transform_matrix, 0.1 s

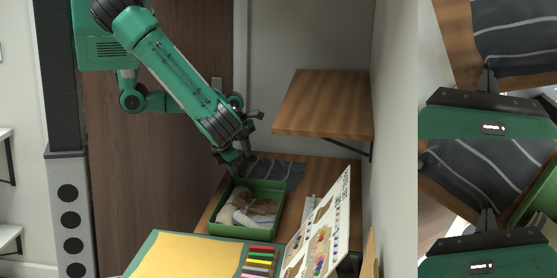R 434 11 822, 35 13 -93, 35 -94 0, 2. L 519 197 823, 25 -10 -96, -68 -73 -10, 2. Base. Camera 113 -1744 1629, 12 93 -35, 99 -13 -1
right matrix: 0.870 0.350 0.348 0.434 0.323 -0.937 0.135 0.011 0.373 -0.005 -0.928 0.822; gripper: 0.002
left matrix: 0.691 -0.677 0.253 0.519 -0.677 -0.729 -0.100 0.197 0.252 -0.102 -0.962 0.823; gripper: 0.002
base: 0.000 0.000 0.000

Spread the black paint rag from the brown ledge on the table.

right matrix: 0.868 0.356 0.346 0.433 0.328 -0.935 0.137 0.014 0.372 -0.005 -0.928 0.820; gripper: 0.003
left matrix: 0.681 -0.689 0.246 0.513 -0.687 -0.718 -0.111 0.201 0.253 -0.093 -0.963 0.821; gripper: 0.003
